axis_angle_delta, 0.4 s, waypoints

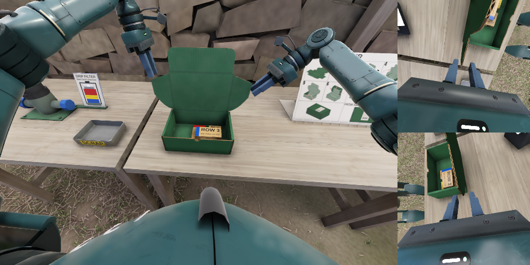R 588 -168 962, -5 70 -71, 100 2 -5, 26. L 583 211 1020, -5 -17 -98, -100 0 5, 26. Base. Head 4 45. Camera 110 6 1206, 70 5 -71, 8 -100 0

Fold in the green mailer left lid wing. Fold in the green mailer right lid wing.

right position: 0.0 0.0 0.0; rotation: 0.97 0.12 -0.21 0.1
left position: 0.6 0.0 -0.4; rotation: 0.26 -0.66 0.71 0.3
base: 0.0 0.0 0.0
